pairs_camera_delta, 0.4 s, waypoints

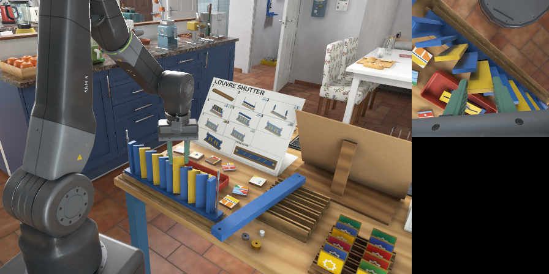R -81 66 901, -3 89 45, -99 3 -12, 35. Base. Camera 1429, 3 -89 -45

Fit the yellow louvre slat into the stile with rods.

position x=+1 y=+11 z=+6 grip=-6 | base forward=+0 left=+0 turn_left=+0.0
